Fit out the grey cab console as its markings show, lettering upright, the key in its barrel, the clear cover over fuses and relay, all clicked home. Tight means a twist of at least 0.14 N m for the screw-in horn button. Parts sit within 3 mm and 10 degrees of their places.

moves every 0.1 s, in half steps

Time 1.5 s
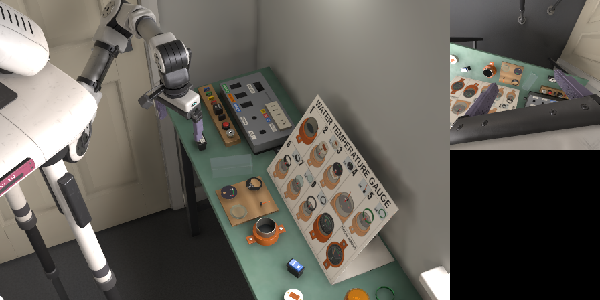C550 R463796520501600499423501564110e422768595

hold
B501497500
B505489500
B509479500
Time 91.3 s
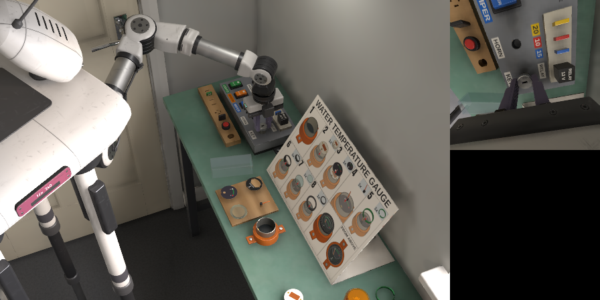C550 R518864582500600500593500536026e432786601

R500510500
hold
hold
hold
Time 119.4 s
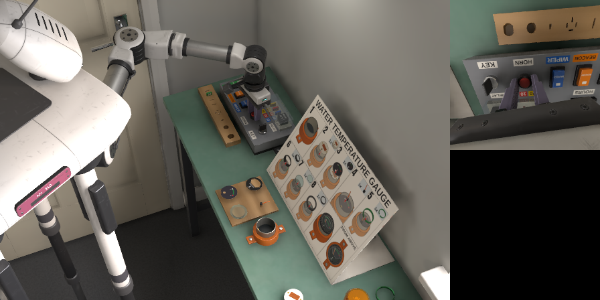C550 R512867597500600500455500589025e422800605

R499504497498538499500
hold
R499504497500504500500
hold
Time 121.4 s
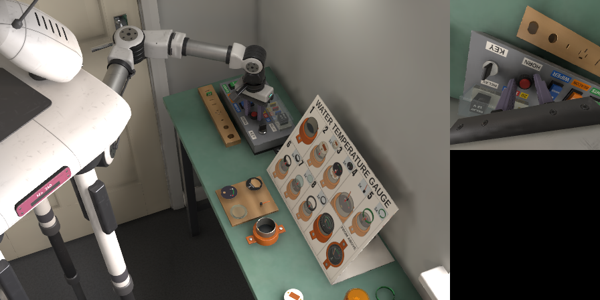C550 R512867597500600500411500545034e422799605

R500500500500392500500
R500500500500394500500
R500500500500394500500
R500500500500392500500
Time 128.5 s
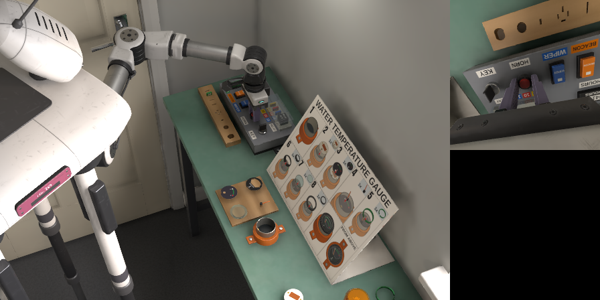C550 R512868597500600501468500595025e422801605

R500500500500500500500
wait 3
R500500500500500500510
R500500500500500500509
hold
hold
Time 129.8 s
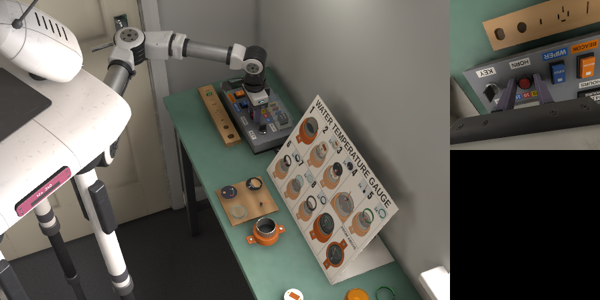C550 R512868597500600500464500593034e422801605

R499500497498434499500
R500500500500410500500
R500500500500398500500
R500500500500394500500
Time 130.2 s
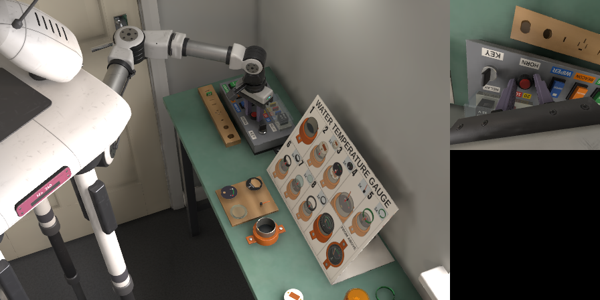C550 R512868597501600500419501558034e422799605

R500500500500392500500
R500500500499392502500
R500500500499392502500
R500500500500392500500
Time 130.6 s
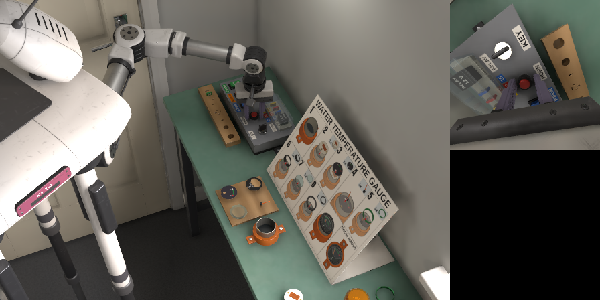C550 R512868597500600500401500484034e422798605

R500500500500392500500
R500500500500392500500
R500500500500392500500e500498500
R500500500500392500500
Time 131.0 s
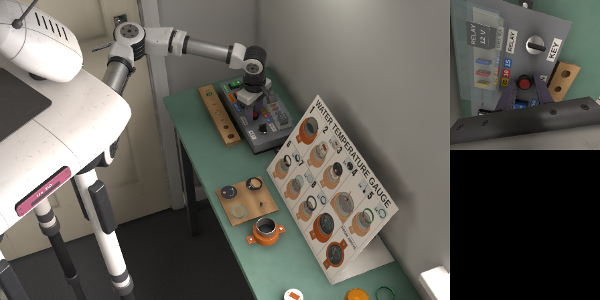C550 R512868597500600500433500425034e423796605

R500500500500392500500
R500500500500394500500
R500500500500394500500
R500500500500392500500
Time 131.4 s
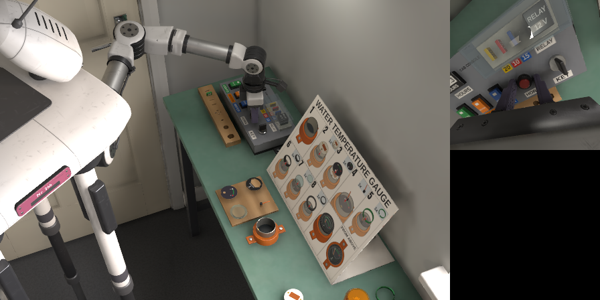C550 R512868597501600500504500400034e423794605

R500500500500392500500
R500500500500392500500
R500500500500392500500
R500500500499392502500
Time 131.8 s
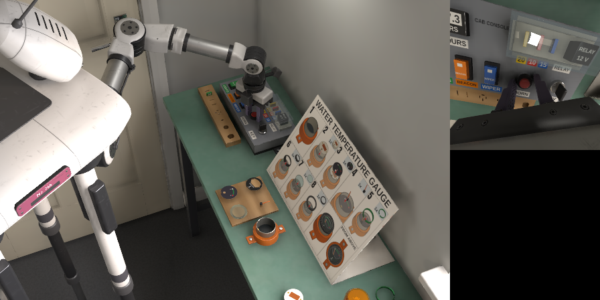C550 R512868597501600500580500439034e423791604

R500500500499392502500
R500500500500392500500
R500500500500394500500
R500500500500394500500
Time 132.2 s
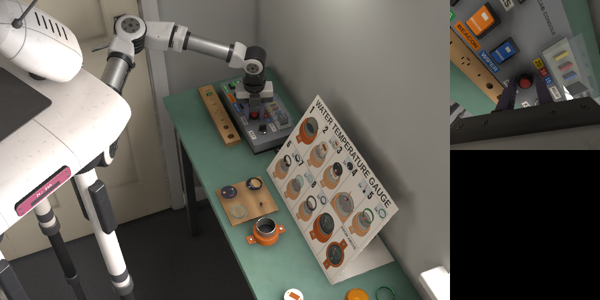C550 R512868597500600500599500512034e424788603

R500500500500404500500
R498500499500422500500e501494498
R500500500500452500500
R500500500500480500500
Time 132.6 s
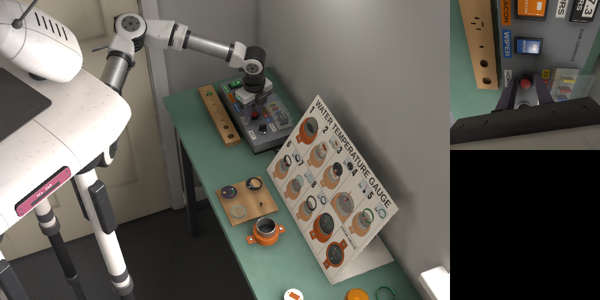C550 R512868597501600500578499563034e424786603

hold
R500500500500500500466
hold
hold
hold
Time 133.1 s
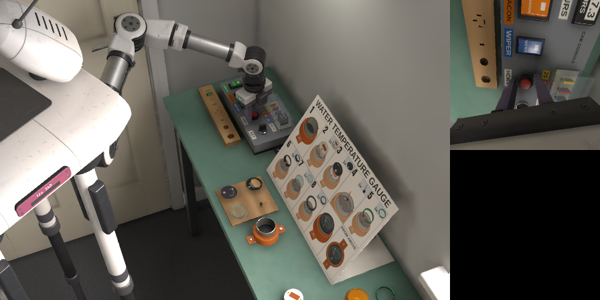C550 R512868597501600500576499565028e424786603

hold
hold
hold
R498500499499514502500
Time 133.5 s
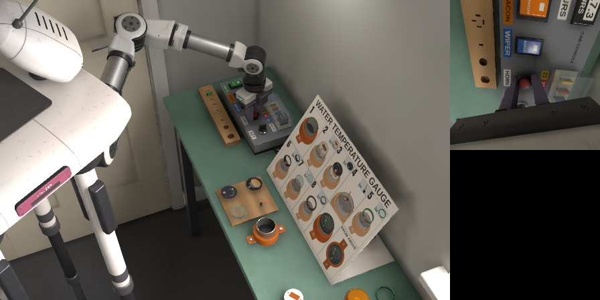C550 R512868597501600500577499564025e424786603

R498500499499538502500
R498500499500566500500
R498500499500590500500
R498500499500604500500
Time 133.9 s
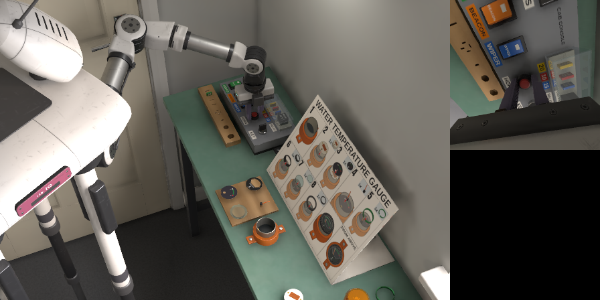C550 R512868597501600500598499518025e424788603

R498500499500608500500
R498500499500590500500
R498500499500562500500
R498500499500542500500
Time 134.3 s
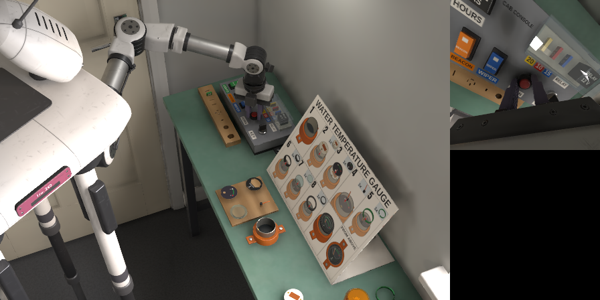C550 R512868597500600500592500462025e424790604

R498498499500536500500
R498498499500536500500
R498498499500536500500
R498498499500554500500
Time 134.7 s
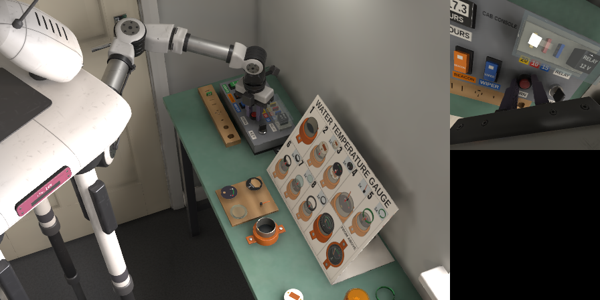C550 R512868597500600500579500439025e423791604

R498498499500582500500
R498498499500600500500
R500498500500606500500
R500498500500608500500
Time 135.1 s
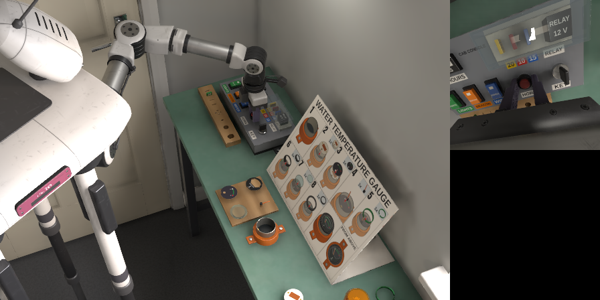C550 R512868597500600500519500402025e423794604

R500498500501608498500
R500498500499590497500
R500498500498562499500
R501498498500542500500
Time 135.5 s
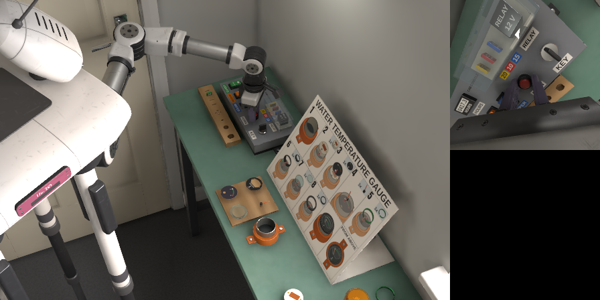C550 R512868597500600500463500407025e422796605

R501498498500536500500
R501498498500536500500
R501498498500536500500
R501498498500554500500
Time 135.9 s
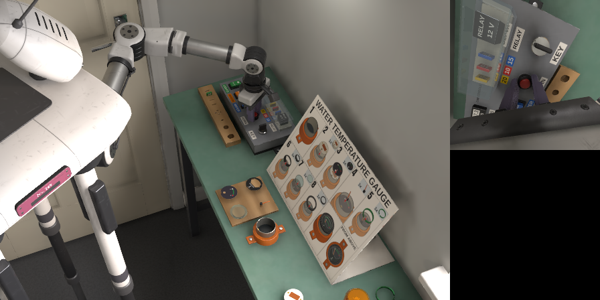C550 R512868597501600500443501418025e422796605

R499498497500582500500
R499498497500600500500
R499498497500606500500
R499498497500608500500
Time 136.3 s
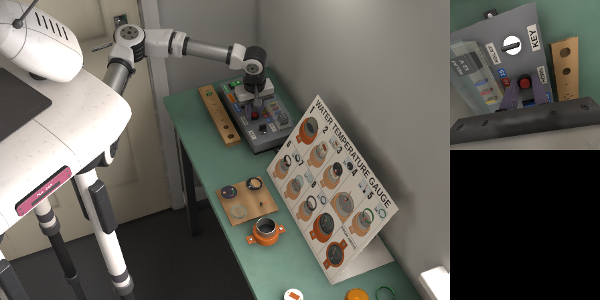C550 R512868597500600500402501479025e422798605

R499498497500608500500
R499498497500608500500
R499498497500608500500
R499498497500608500500
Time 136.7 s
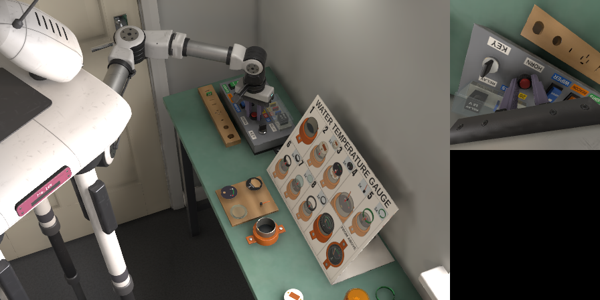C550 R512868597500600500415500553025e422799605

R499498497500608500500
R499498497500596500500
R499498497500576500500
R499498497500550500500
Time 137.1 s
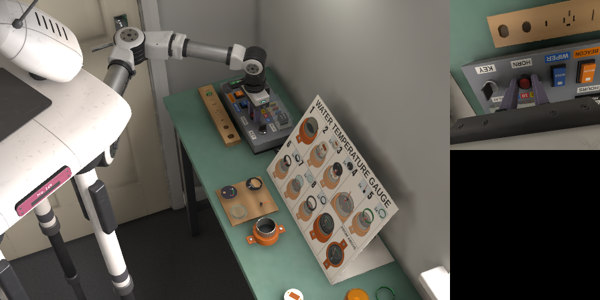C550 R512868597500600501463500593025e422800605

hold
hold
R499498497498500499510
R499498497500500500509
hold
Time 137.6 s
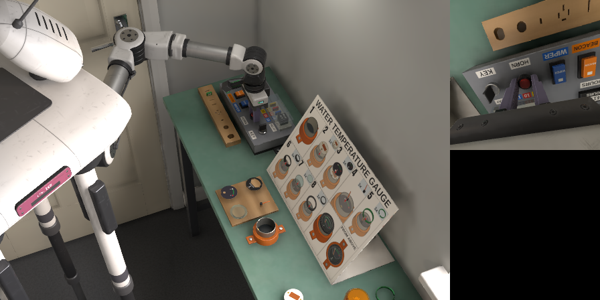C550 R512868597501600501468500595026e422801605

hold
hold
R500502500498484499500
R500500500498462499500
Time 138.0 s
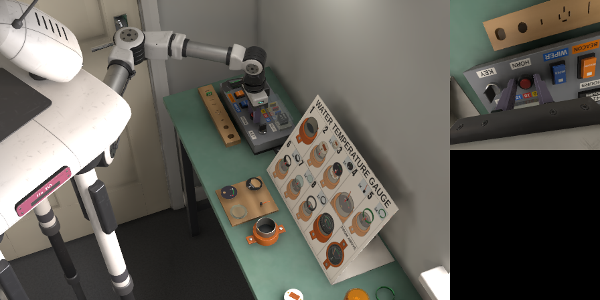C550 R512868597501600500464500593034e422801605

R500500500500434500500
R500500500499410502500
R500500500499398502500
R500500500500394500500
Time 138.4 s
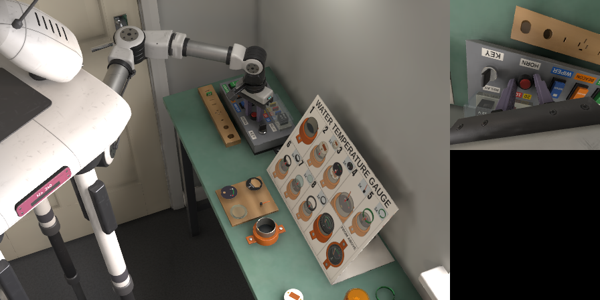C550 R512868597500600500418500558034e422799605

R500500500500392500500
R500500500500392500500
R500500500500392500500e500500500
R500500500500392500500
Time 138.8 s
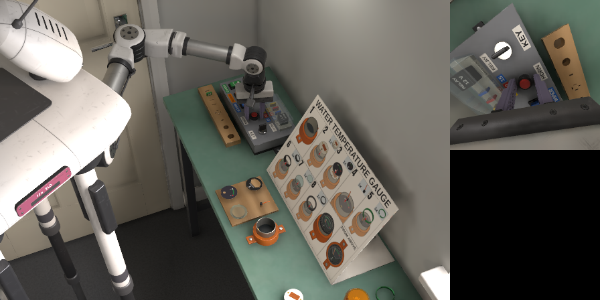C550 R512868597500600500401500484034e422798605

R500500500500392500500
R500500500500392500500
R500500500500392500500
R500500500500392500500
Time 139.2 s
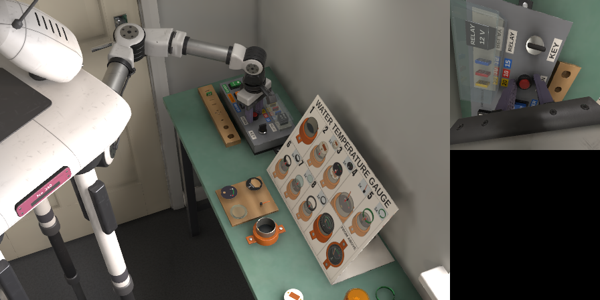C550 R512868597500600500441501419034e422796605

R500500500500394500500
R500500500500394500500
R500500500500392500500
R500500500500392500500
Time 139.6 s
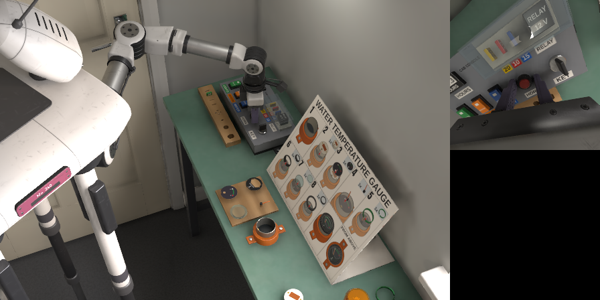C550 R512868597500600500514500401034e423794604

R500500500500392500500
R500500500500392500500
R500500500500392500500
R500500500500392500500
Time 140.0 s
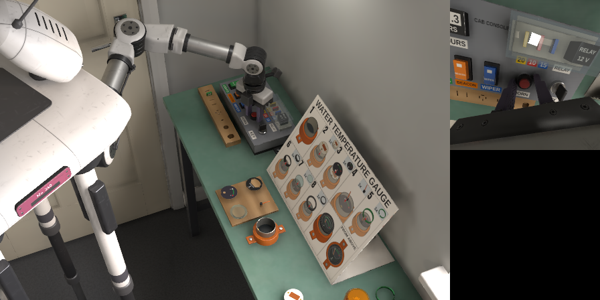C550 R512868597500600500579500439034e423791604

R500500500500392500500e501492498
R500500500500392500500
R500500500500394500500
R500500500500394500500
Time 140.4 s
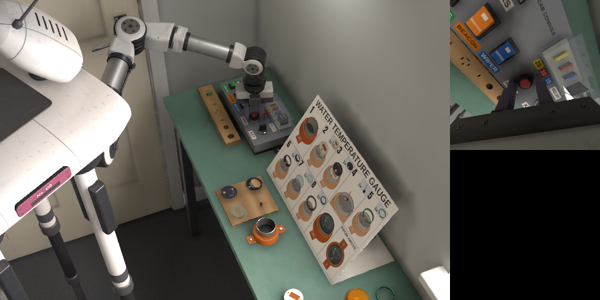C550 R512868597501600500599499512034e424789603

R498500499500404500500
R500500500500422500500
R500500500498452499500
R500500500500478500500
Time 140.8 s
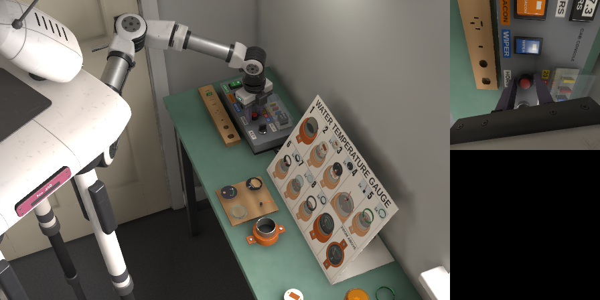C550 R512868597501600500578499563034e424786603

hold
R500500500500500500466
hold
hold
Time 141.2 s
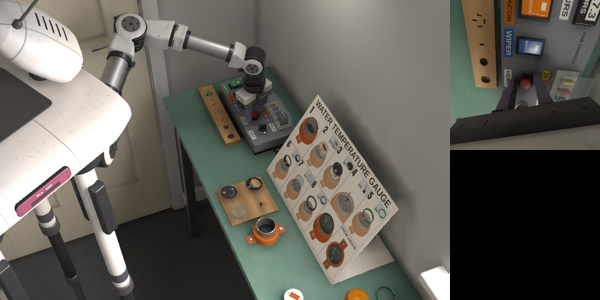C550 R512868597501600500576499565033e424786603

hold
hold
hold
R499500497499524502500
R499500497499552502500
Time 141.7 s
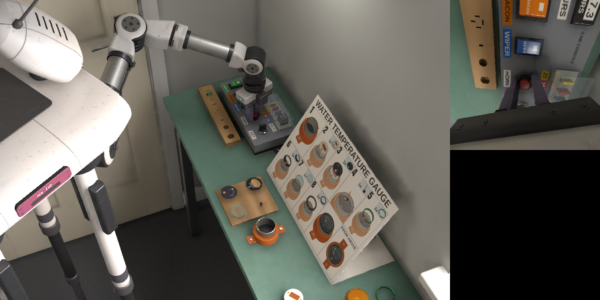C550 R512868597501600500580499561025e424786603

R499500497500578500500
R499500497500596500500
R499500497500606500500
R499500497500608500500
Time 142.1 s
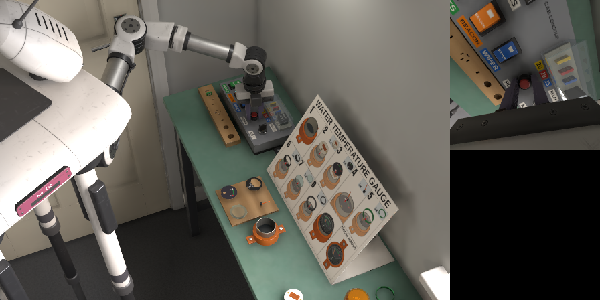C550 R512868597501600500600499502025e424789603

R498500499500608500500
R498500499500608500500
R498500499500608500500
R498500499500608500500
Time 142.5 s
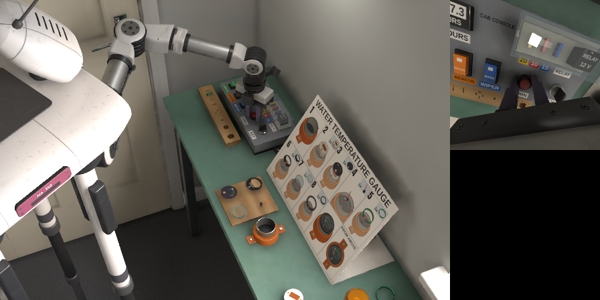C550 R512868597500600500573500432025e423792604

R498500499500606500500
R498500499500606500500
R498500499500606500500
R498500499500606500500
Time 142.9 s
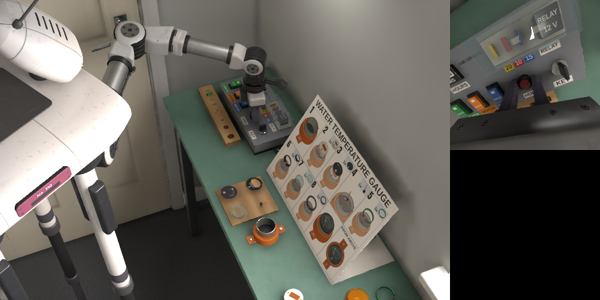C550 R512868597500600500505500400025e423795605

R498500499500606500500
R500500500500606500500
R500500500500608500500
R500500500498608499500
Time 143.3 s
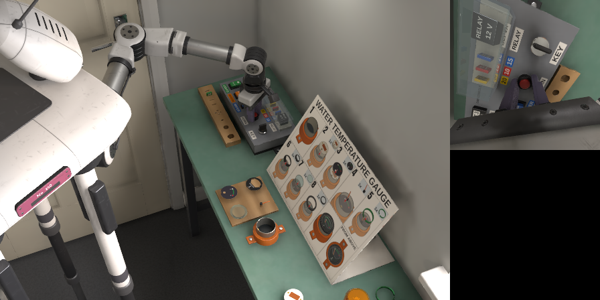C550 R512869597500600500434501424025e423797605

R500498500498606499500
R501498498500606500500
R501498498500606500500
R501498498500602500500
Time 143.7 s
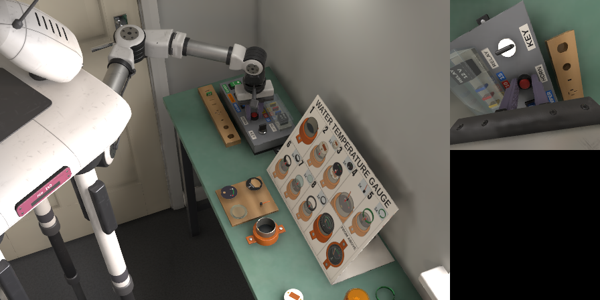C550 R512869597500600500400500491025e422798605

R501498498500578500500
R501498498500552500500
R501498498500540500500
R501498498498536499500
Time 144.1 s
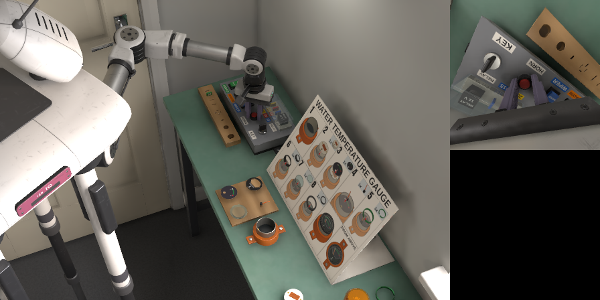C550 R512869597500600500406500535025e422799605

R501498498498536499500
R501498498500536500500
R499498497500536500500
R499498497500536500500
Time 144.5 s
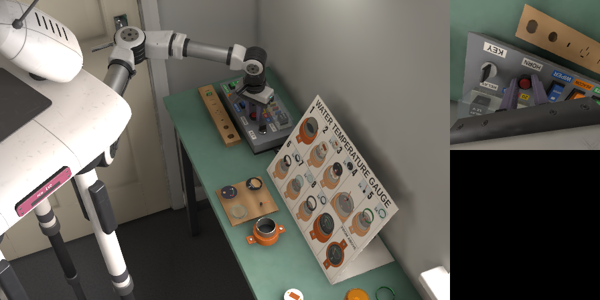C550 R512869597500600500419500558025e422800605

R499498497500536500500
R499498497500534500500
R500500500500498500500
R500500500500484500500
